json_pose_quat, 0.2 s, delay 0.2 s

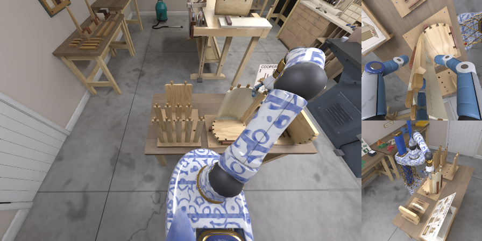R 509 -327 323, 1 2 -100, -51 86 1, 58, tips 0 -37 146, 32 18 147, -32 18 147. Base. Head 0 58. Camera 9 151 861, 53 0 -85, 0 -100 0
{"arm": {"position": [0.509, -0.327, 0.323], "rotation": [0.009, -0.262, 0.965, 0.008], "gripper": 0.058, "thumb": [0.000, -0.037, 0.146], "index": [0.032, 0.018, 0.147], "middle": [-0.032, 0.018, 0.147]}, "base": [0.000, 0.000, 0.000], "head": [0.001, 1.013]}

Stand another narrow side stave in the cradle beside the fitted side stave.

{"arm": {"position": [0.509, -0.326, 0.363], "rotation": [0.010, -0.260, 0.965, 0.008], "middle": [-0.032, 0.019, 0.146]}}
